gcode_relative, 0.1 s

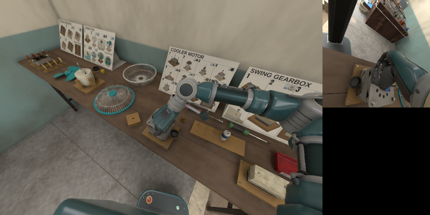R 372 53 114, 11 6 -99, -77 64 -5, 6, tips 16 32 106, 18 62 107, 6 43 68, -10 40 59, -22 41 53. Base. Camera 129 13 563, 63 13 -76, 20 -98 0

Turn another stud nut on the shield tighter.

G91 G1 X-0.9 Y0.3 Z-0.2 A-1.3 B-0.5 C11.6 S6.2
M100 (middle) 0.0 -0.3 1.2
M100 (little) 0.4 -0.9 1.3
